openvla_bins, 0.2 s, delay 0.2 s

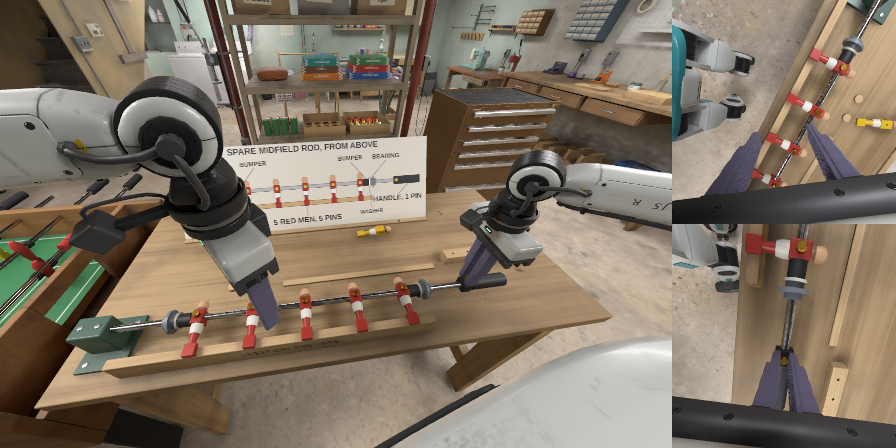R 302 118 508, 3 74 68, -14 -67 73, 12. L -122 118 345, 0 74 67, -69 -48 54, 70. Base. Head -22 42. Camera 1358, 0 -75 -67

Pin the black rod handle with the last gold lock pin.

128 130 129 128 128 128 0 128 128 128 128 128 128 139 128 128 128 128 128
